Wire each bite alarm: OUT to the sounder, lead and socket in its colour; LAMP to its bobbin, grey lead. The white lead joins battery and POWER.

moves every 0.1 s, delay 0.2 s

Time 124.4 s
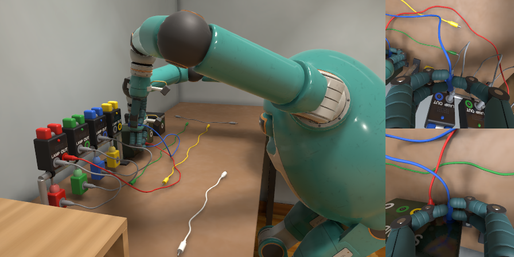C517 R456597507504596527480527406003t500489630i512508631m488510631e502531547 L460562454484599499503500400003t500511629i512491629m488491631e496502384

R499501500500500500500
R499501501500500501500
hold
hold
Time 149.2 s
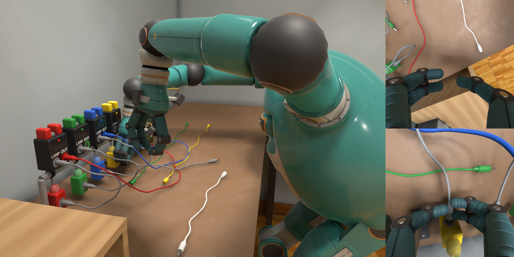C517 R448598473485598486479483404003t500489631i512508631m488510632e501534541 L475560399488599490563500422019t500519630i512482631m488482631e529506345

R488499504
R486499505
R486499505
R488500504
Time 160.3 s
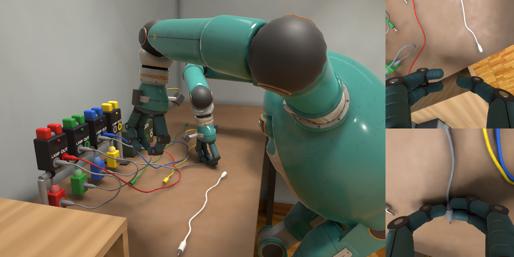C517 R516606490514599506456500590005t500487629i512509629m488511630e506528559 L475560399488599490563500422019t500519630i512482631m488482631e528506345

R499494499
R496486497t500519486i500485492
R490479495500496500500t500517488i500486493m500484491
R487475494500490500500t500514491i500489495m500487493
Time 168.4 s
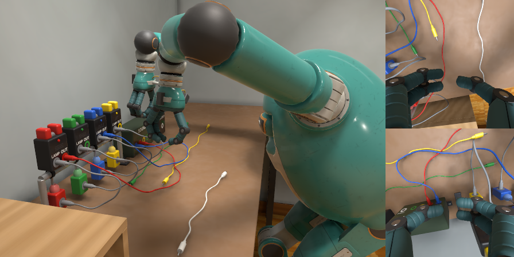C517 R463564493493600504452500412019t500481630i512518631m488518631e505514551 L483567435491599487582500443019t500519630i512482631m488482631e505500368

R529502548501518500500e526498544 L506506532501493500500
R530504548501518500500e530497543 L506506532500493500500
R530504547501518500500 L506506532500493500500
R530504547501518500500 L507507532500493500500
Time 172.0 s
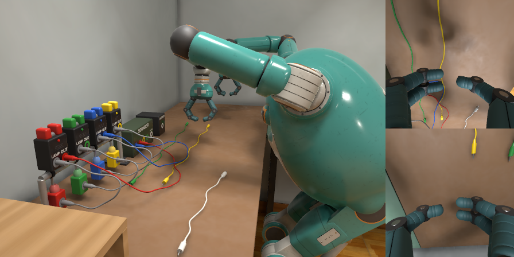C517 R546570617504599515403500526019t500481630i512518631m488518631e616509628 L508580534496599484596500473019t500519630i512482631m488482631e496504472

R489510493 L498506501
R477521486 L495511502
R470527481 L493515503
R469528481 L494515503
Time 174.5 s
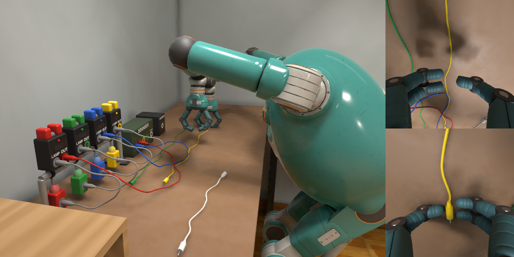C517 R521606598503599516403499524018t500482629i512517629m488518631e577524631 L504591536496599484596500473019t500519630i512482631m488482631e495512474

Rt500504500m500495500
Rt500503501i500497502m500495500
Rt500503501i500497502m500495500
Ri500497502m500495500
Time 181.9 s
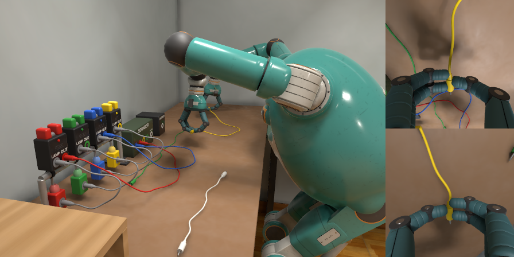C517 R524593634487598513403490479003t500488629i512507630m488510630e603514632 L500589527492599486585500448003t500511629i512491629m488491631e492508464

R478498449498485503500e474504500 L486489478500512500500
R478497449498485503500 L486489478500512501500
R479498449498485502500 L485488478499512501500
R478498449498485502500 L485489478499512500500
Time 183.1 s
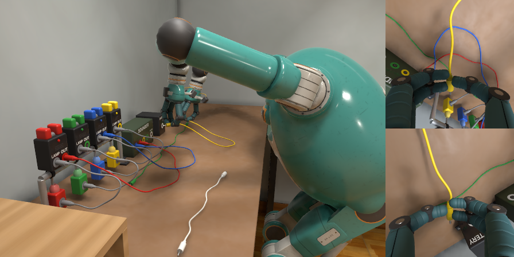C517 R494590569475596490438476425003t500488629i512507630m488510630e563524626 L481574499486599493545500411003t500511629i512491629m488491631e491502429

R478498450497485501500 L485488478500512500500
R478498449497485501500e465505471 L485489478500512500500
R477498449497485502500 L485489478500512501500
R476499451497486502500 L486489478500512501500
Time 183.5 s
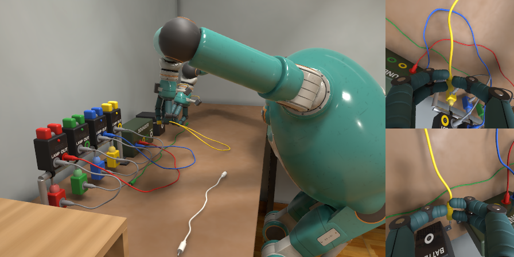C517 R485590547477595480456472415003t500488629i512507630m488510630e546528616 L475570489485599495528500404003t500511629i512491629m488491631e494502418

R475506457498488501500 L487490480499511500500
R475512465498491501500 L488491483499510500500
R478517479499495501500t500516490i500487492m500486492 L490493486500508500500
R484518492t500518488i500485491m500484491 L493494489500506500500
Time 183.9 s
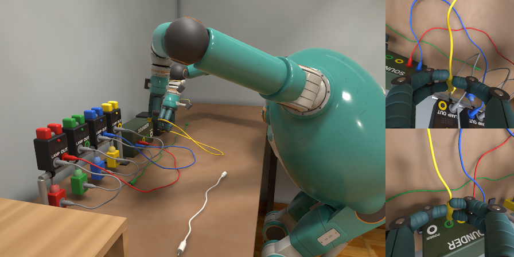C517 R474590526480594472475468409003t500488629i512507630m488510630e532531601 L469565480484599498511499401003t500511629i512491629m488491631e497503409

R492512498 L496497494
R497504500t500515490i500487492m500486492
L500500500
hold
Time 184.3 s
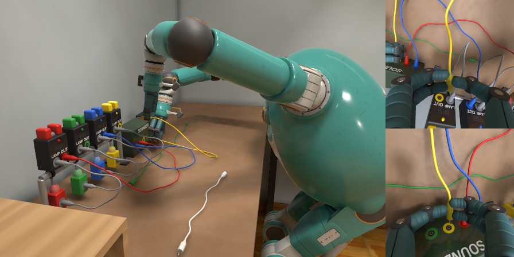C517 R467597520481594471480467408003t500489629i512507630m488510631e527536594 L466563476485599499502499400003t500511629i512491629m488491631e499503405

hold
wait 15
R499501501500501499500
R497501501500502498500
R495501501499502498500
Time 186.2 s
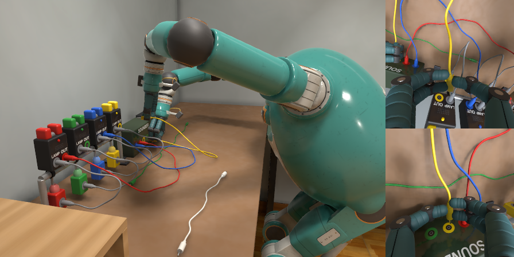C517 R467597520481594471479467408003t500489629i512507630m488510631e527536594 L466563476484599499502499400003t500511629i512491629m488491631e499503405

R494501501499502499500
R495501502500502499500
R495501502
R495501501
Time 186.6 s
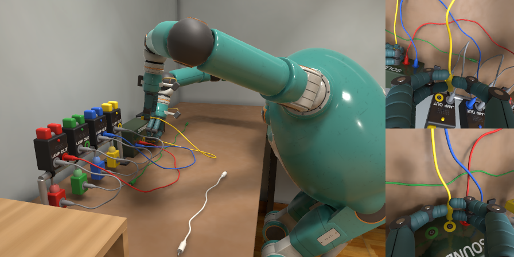C517 R465597521482594470476467409003t500489629i512507630m488510631e527537593 L465563476484599499502499400003t500511629i512491629m488491631e499503405

R495501501e499498498
R495500501e499497498
R495500501
R494500502
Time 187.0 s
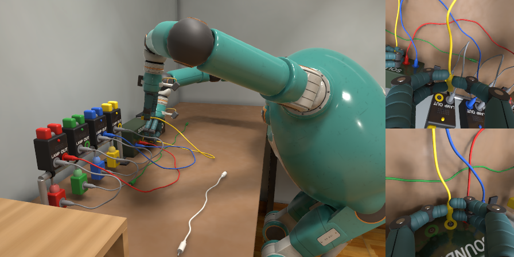C517 R463598522482594471475467409003t500489629i512507630m488510631e526537592 L465563476484599499502499400003t500511629i512491629m488491631e499503405

R493499503t500516489i500486492m500485491
R493499502t500518487i500485490m500483490
R492499502t500520485i500483489m500482488
R491499503t500521484i500482488m500481488
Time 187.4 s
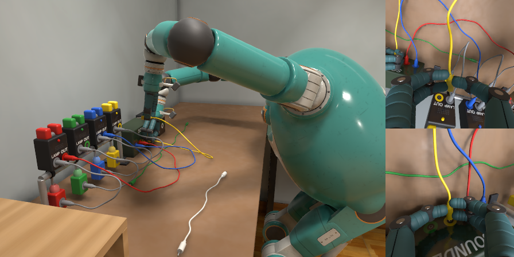C517 R461598522483594471475467409003t500489629i512507630m488510631e525536591 L466563475484599499502499400003t500511629i512491629m488491631e499503405

R490499504
R491499503
R491499503
hold
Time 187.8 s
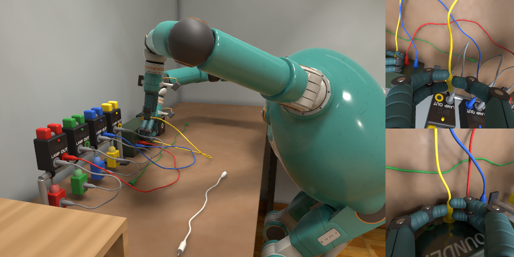C517 R460598522483594471475467409002t500489629i512507630m488510631e525537590 L466563475484599499502499400003t500511629i512491629m488491631e499503405

hold
R491499504
R493500503t500520486i500484490m500483489 L498501501499501500500
R497500502500500500500t500511492i500493495m500492494 L497501502497503499500
R500500501t500498498i500505499m500503498 L496501502496505499500
R500500500t500493501i500510501m500508500 L496500502495506499500e497495510
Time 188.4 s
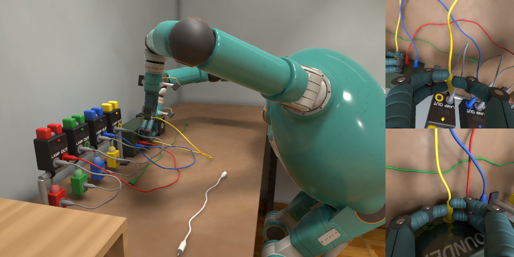C517 R460598522483594471475467409002t500489629i512507630m488509631e525537589 L466562476484599498502499400003t500511629i512491629m488491631e499503405

Rt500492501i500511500m500508500 L497500502494506499500
Rt500493502m500507501 L498500502494505499500
R503496501t500497500i500503500m500503500 L498500502495505499500
R509485504t500500499 L497500502495505500500
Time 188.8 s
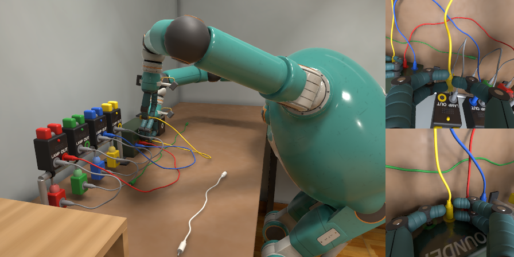C517 R460597522483594471475467409014t500484629i512515631m488515630e525537590 L464563476486599492494492401003t500511629i512491629m488491631e497502410

R516477508501504500500t500501500m500499500 L497500501494505500500
R524475512503510499500t500501500 L498500502494505500500
R528478515505515499500e513475520 L498500502495505500500
R528482516506517498500 L498500502495505500500
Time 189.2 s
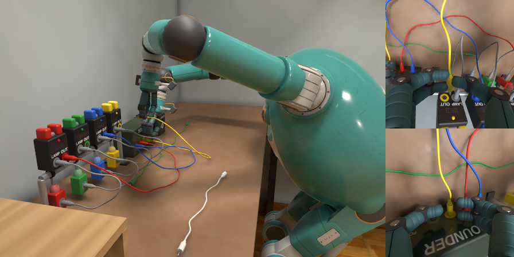C517 R463592524483594472473468409020t500481629i512518630m488518630e527534593 L463563477485598486486484402003t500511629i512491629m488491631e495502414

R527485515505518498500 L498501502494506500500
R526487515505518497500 L497501502494505500500
R525487516506518497500 L497501502494505500500
R525487516506518497500 L496502501495505500500
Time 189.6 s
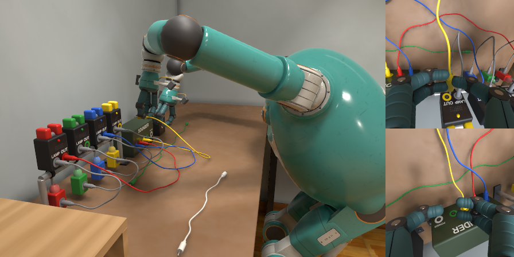C517 R475584531479596484452475416019t500481629i512518630m488517631e532524600 L462563478484596479479476405003t500511629i512491629m488491631e494501418

R525487515505518497500 L495504501495505501500
R525487515505518496500 L493508500495505501500
R525486515505518495500 L491510500496504500500
R525487516504518495500 L491511499498502500500
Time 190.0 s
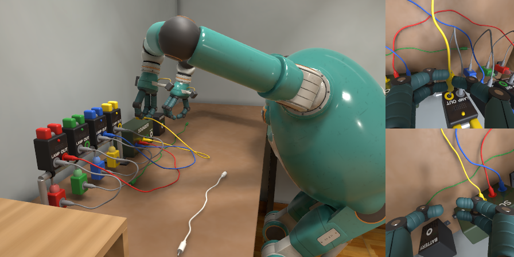C517 R486578538480598497430483430019t500481629i512518630m488517631e536518604 L461563478482594472472468409003t500511629i512491629m488491631e493502422

R525487516504518495500e510484506 L492510499
R525487516504518495500 L493509499
R524487514504516495500 L494508498
R521489513503514496500 L495507498
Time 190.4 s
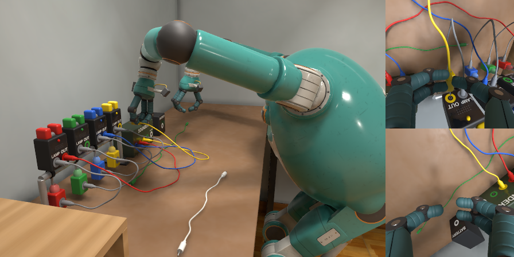C517 R497572545487599508413492451019t500481629i512518630m488517631e539512606 L457568478481593469469465412003t500511629i512491629m488491631e492504425

R515492510502511497500 L496505499
R507496505501506498500 L498502500
hold
hold
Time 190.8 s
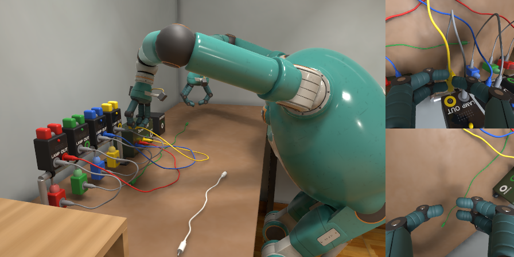C517 R506567550494599515405499470019t500481629i512518630m488517631e543508608 L455571477481593470469465412003t500511629i512491629m488491631e491505425

hold
hold
L499500500
L497499501499501500500
L496498502
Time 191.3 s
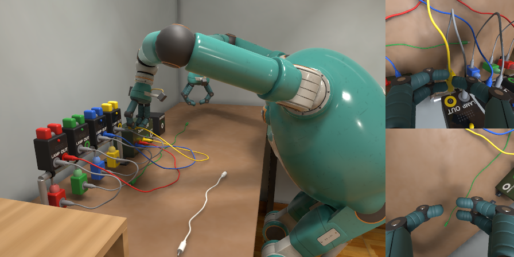C517 R506567551496599515404500471019t500481629i512518630m488517631e543508608 L455571477481593470469465412003t500511629i512491629m488491631e491506425

L495498502499502500500
L495499501
L495500501e501496503
L495501501e500498504
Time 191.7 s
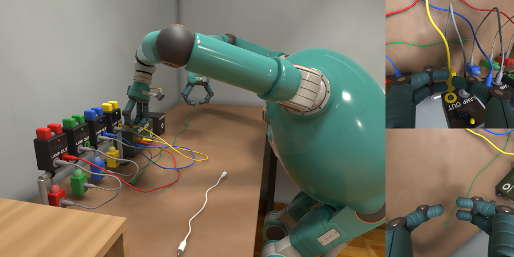C517 R506567551496599515404500471019t500481629i512518630m488517631e543508608 L453570478480593469467464413003t500511629i512491629m488491631e491506426

L495501502
L494501502
L494500502
L494499501
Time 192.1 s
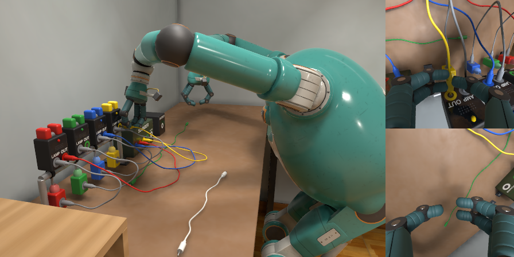C517 R506567551496599515404500471019t500481629i512518630m488517631e543508608 L451571478480593469467464413003t500511629i512491629m488491631e490505427

L494499502
L494499502t500483488i500513493m500517490
L493499502t500481486i500514492m500518489
L493499503t500479484i500516490m500520487
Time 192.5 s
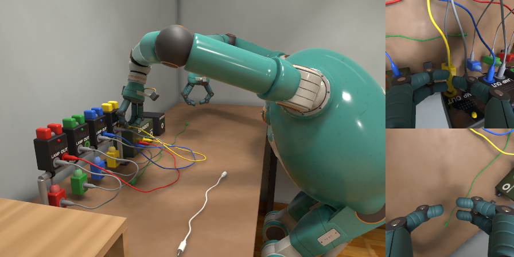C517 R506567551495599515404500471019t500481629i512518630m488517631e543508608 L448571479480593469467464413003t500511629i512491629m488491631e490506429

L492499503
L491499503
L491499503
hold
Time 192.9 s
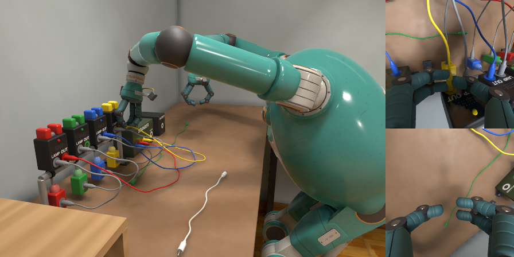C517 R506567550495599515404500471019t500481629i512518630m488517631e543508608 L447571479481593468467464413003t500511629i512492629m488491631e490506430

hold
R498502505500501500500 L496499501
R497503509500502500500 L500500500500500500500t500483488i500512493m500516490
R497504512500503499500 Lt500495495i500502498m500504496
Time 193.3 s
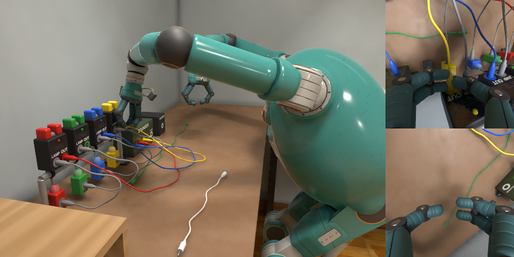C517 R507567550495599515404500471019t500481629i512518630m488517631e543508608 L447571479481593468467463413003t500511629i512492629m488491631e490507430

R497504514500503500500 Lt500505500i500493501m500494499
R497504516500504500500 Lt500508501i500491501m500491500
R497505518500505500500 L501498501t500508501i500491501m500491500
R497506520500505500500 L507489503500499500500m500495501
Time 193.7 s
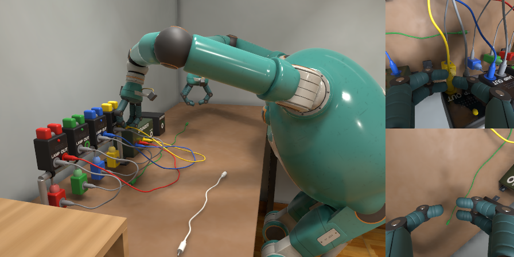C517 R505568556496599515403500475019t500481629i512518630m488517631e545509611 L447571479481593468467463413007t500513629i512489630m488488630e490507430

R496506522500506500500 L513481507500497500500t500501500i500498500m500498500
R496506523500506500500 L517484515502491500500
R496506523500506500500 L517494521504485499500i500501500m500501500e500494516
R496506522500505500500 L515502523504482499500
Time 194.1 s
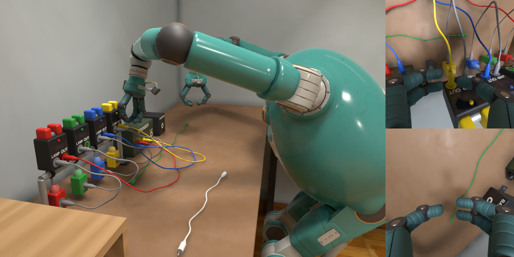C517 R504571565498599516401500484019t500481629i512518630m488517631e550511615 L451565481481593468470464412020t500519630i512482630m488482631e490505430

R496506522500505500500 L513506523504481500500
R497506522500506500500 L512509522505481500500
R497506522500506500500 L511508522505481500500
R496506522500506500500e510500506 L512508522505481501500
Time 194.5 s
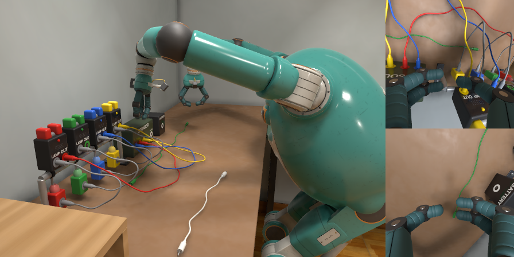C517 R503574574499599516400501492019t500481629i512518630m488517631e554513619 L457567491489595470494469405019t500519630i512482630m488483631e490504438

R496506522500506500500 L512509522504481501500
R496505522500506501500 L512509521504481502500
R496506522500505501500 L512508521504481502500e500501514
R497506523501505500500 L512508522504481502500e501500513
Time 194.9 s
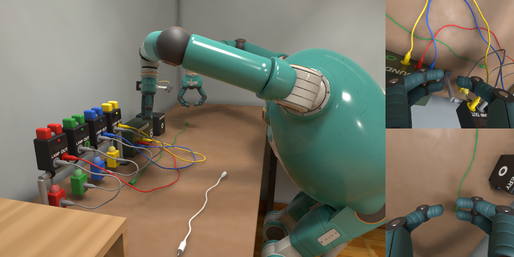C517 R501576584501599515400501501019t500481629i512518630m488517631e559514622 L462570501496597474522476405019t500519630i512483630m488483631e489506444

R497506523501506500500 L511508522504481502500e501501513
R497506522500506500500 L512509521504481503500
R496506522500506500500 L512508521503481503500
R496506522500506500500 L512508522503481503500
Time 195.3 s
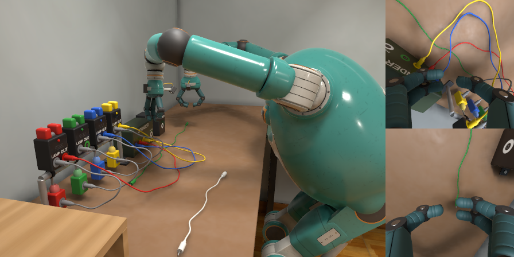C517 R500579594502599516400500509019t500481629i512518630m488517631e562515624 L468574510498598479548482414019t500519630i512483630m488483631e489507450

R496506522500505500500 L512509522503481503500
R496507523500505500500 L512508522503481504500
R496507522500506500500 L513508521502481504500
R497509520500505500500 L513508522502481504500
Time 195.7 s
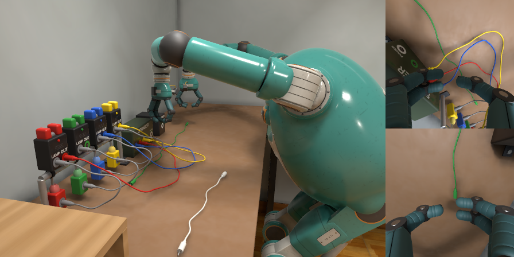C517 R499581603503599515401501517019t500481629i512518630m488517631e564516625 L473578519498598483571489431019t500519630i512483630m488483631e490508456

R497511518500504501500 L512509522502481504500e505500519
R498513512500503501500 L512510522501481504500e507499521
R499514507500502500500 L511513520501482504500
R499514502 L508521515501487503500
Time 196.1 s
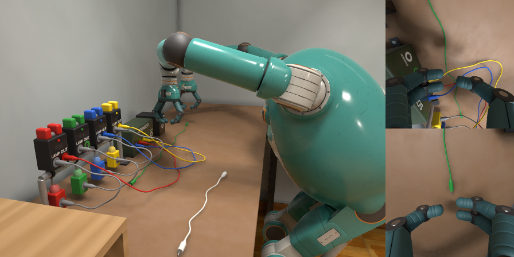C517 R497586611504599515403500524019t500481629i512518630m488517631e565518626 L478581529496599485588496453019t500519630i512483630m488483631e492509463

R499512500 L505526509500492501500
R500508500 L502520504500496500500
hold
hold
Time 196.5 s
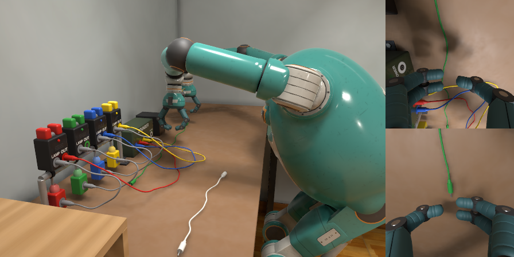C517 R497591612505599515403501525019t500481629i512518630m488517631e565521626 L482590534496599484595499469019t500519630i512483630m488483631e493513471

hold
R498511495501497500500
R497522490501495500500e492505497
R497526489500494500500
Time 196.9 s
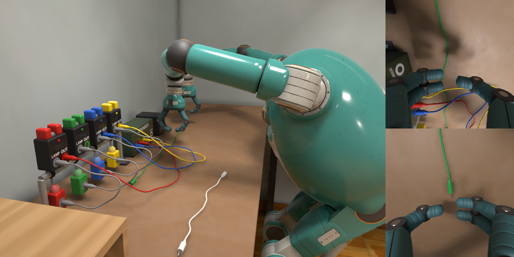C517 R497592612504599515403500525019t500481629i512518630m488517631e565521626 L481591534495599485595500469019t500519630i512483630m488483631e493514471

R497523492500495501500
R499520496
R499515498500499500500
R499511499500499500500
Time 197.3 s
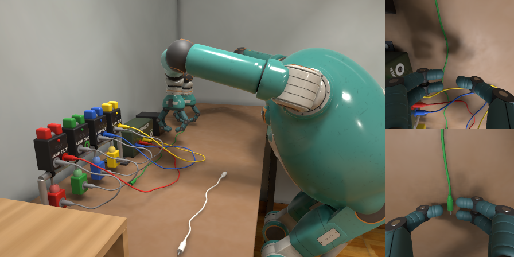C517 R496602608503599516402500517019t500481629i512518630m488517631e562524626 L481591534495599485595500469019t500519630i512483630m488483631e493514471

R499508500
hold
hold
R501503500i500501502
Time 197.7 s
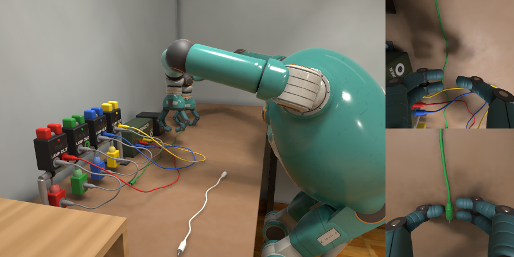C517 R496606608502599516401500516018t500482629i512517629m488517631e561526625 L481591534495599485595500469019t500519630i512483630m488483631e493514471

hold
Rt500503501i500498502m500496500
Rt500504501i500497502m500495500
Rt500504500m500495500
Rt500504500i500496501m500495500
Rt500503500i500496501m500495500
Rt500503500m500495500
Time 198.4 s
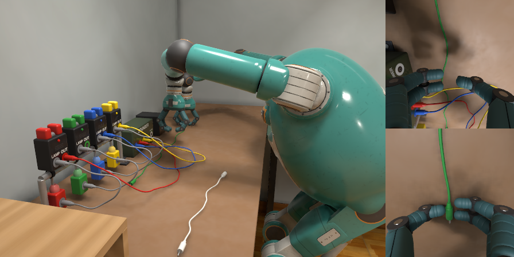C517 R495606608502599516401499516012t500485629i512515629m488513631e561526625 L481591534495599485595500469019t500519630i512483630m488483631e493514471

Rt500498501i500497502m500501500
Rt500497500i500499501
Rt500507496i500495498m500493496
Rt500516490i500489494m500485492
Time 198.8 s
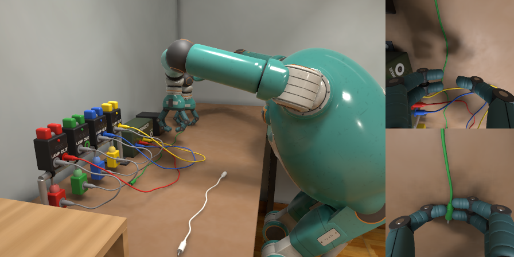C517 R495606608502599516401499516007t500487629i512511629m488510631e561526625 L481591534495599485595500469019t500519630i512483630m488483631e493514471

R502502500t500521485i500485491m500481488
R501495498m500482489
R502486497t500519486 L500499500
R506479507500501500500t500518487i500487493m500483490
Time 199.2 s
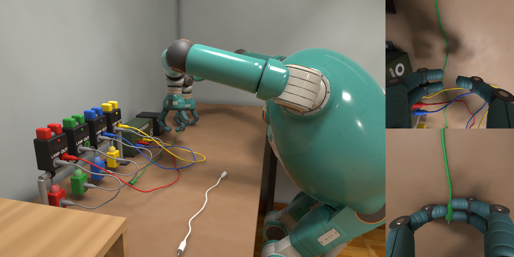C517 R496606608502599516401499516003t500489628i512509628m488509630e561526625 L481591534495599485595500469019t500519630i512483630m488483631e493514471

R513479520500503500500t500515490i500489495m500485492 L500498500
R520486534500504500500t500514491i500490495m500486493
R524494543500504500500e532492511 L500499500
R526498548500504500500t500515490i500489494m500485492e531491509 L500499500
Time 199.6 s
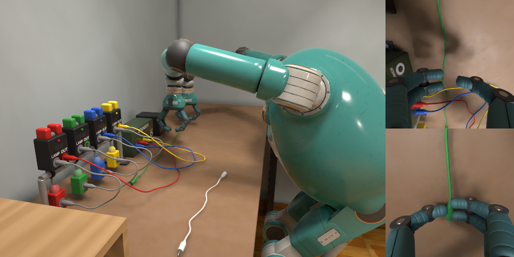C517 R498599611503599516402500518003t500489629i512509629m488509630e565523627 L481590534495599485595500469019t500519630i512483630m488483631e493513471

R526499548500504500500 L500499500
R525499548500504500500 L500499500
R525499549500505499500
R525499548500505499500 L500498500
